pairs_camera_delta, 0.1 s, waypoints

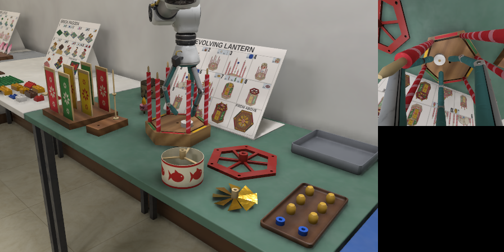R -10 -47 1109, -1 93 36, -66 -28 70, 46, tips 0 -29 199, 25 15 199, -25 15 199. Base. Camera 448, 1 -93 -36

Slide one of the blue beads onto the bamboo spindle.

position x=-59 y=-88 z=-23 rotation rx=-0.3 ry=+0.2 rz=+0.1 grip=+1 thumb thumb_x=+0 thumb_y=+1 thumb_z=+0 index index_x=+0 index_y=+0 index_z=+0 middle middle_x=-1 middle_y=+0 middle_z=+0 | base forward=-1 left=-1 turn_left=+0.0
